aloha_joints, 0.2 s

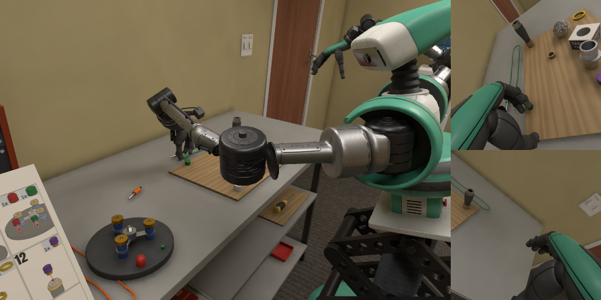R joints 62 119 -15 121 113 -74 21, 395 -376 300, 0 0 -100, 100 0 0, 96, tips 15 -12 123, 21 106 124, 4 106 125, -13 107 122, -28 104 102. L joints 95 44 -74 66 110 -75 -53, 637 214 82, -1 0 -100, -31 95 0, 41, tips 15 -18 124, 24 -75 126, 6 -75 125, -10 -40 66, -21 -39 60. Torso joints 158. Base. Camera 21 890 496, 51 -76 -40, -82 -57 4
[1.666, 0.773, -1.283, 1.156, 1.914, -1.305, -0.927, 0.43, 0.015, -0.018, 0.124, 0.024, -0.075, 0.126, 0.006, -0.075, 0.125, -0.010, -0.040, 0.066, -0.021, -0.039, 0.060, 1.085, 2.069, -0.270, 2.119, 1.975, -1.290, 0.372, 1.00, 0.015, -0.012, 0.123, 0.021, 0.106, 0.124, 0.004, 0.106, 0.125, -0.013, 0.107, 0.122, -0.028, 0.104, 0.102, 0.158, 0.000, 0.000, 0.000]

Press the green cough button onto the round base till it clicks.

[1.675, 0.599, -1.280, 0.971, 1.896, -1.323, -0.994, 0.43, 0.015, -0.018, 0.124, 0.024, -0.075, 0.126, 0.006, -0.075, 0.126, -0.010, -0.040, 0.066, -0.021, -0.039, 0.060, 1.086, 2.069, -0.270, 2.119, 1.976, -1.290, 0.372, 1.00, 0.015, -0.012, 0.123, 0.021, 0.106, 0.124, 0.004, 0.106, 0.125, -0.013, 0.107, 0.122, -0.028, 0.104, 0.102, 0.158, 0.000, 0.000, 0.000]
